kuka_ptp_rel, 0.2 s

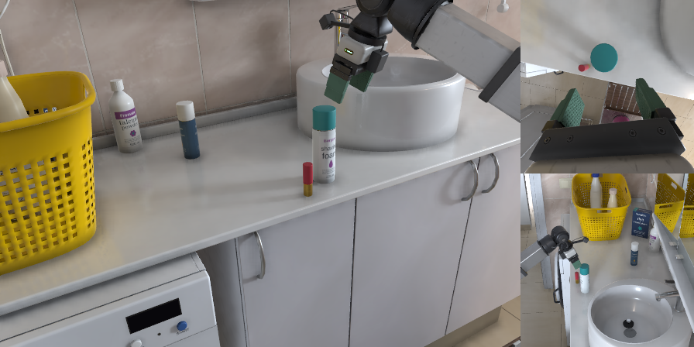R joints -22 117 100 112 0 -97 0, 618 273 221, 32 13 -94, 37 -93 0, 83. Camera -31 768 441, 82 -37 -45, -44 -90 -6

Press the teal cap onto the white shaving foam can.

PTP_REL {A1 0.10, A2 3.02, A3 -3.0, A4 -3.2, A5 0.03, A6 -3.02, A7 -0.08}
GRIP(94.0)
